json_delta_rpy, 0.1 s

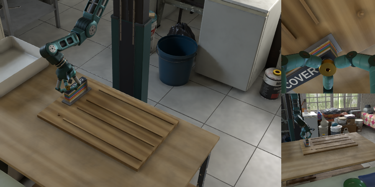R 541 4 101, -1 0 -100, 37 -93 -1, 25, tips 0 -21 136, 18 10 135, -18 10 136. Base. Camera 1698 1014 1326, -69 -35 -64, -48 88 3

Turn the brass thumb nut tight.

{"arm": {"grip": 0.13, "thumb": {"thumb_x": 0.0, "thumb_y": -1.2, "thumb_z": 0.6}, "index": {"index_x": 1.8, "index_y": 1.3, "index_z": 1.0}, "middle": {"middle_x": -1.9, "middle_y": 1.3, "middle_z": 0.5}}}
